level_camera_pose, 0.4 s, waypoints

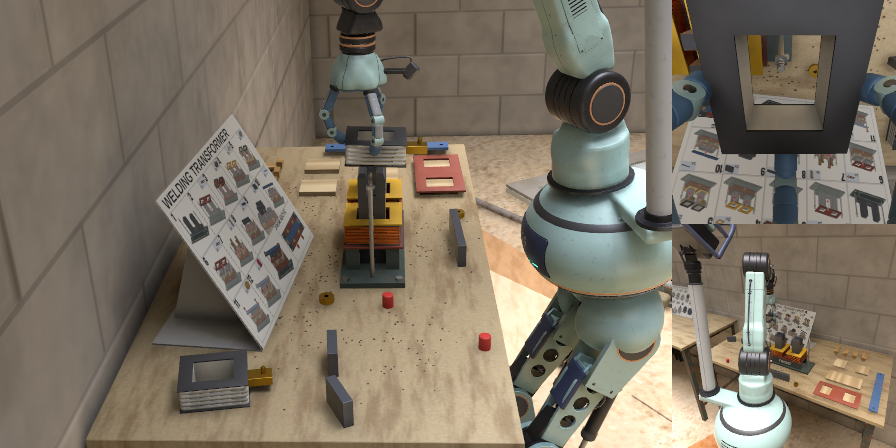R 18 515 1429, -2 100 -1, -54 -2 -84, 81, tips 0 -59 146, 50 31 147, -23 15 143. Base. Camera 802, -2 43 90, 100 4 0
R505629607498600499446498416081t500500500i500500500m500500500 B500500500

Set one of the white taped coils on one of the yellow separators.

R503634626499600499445499417066t500532495i467463487m511495496
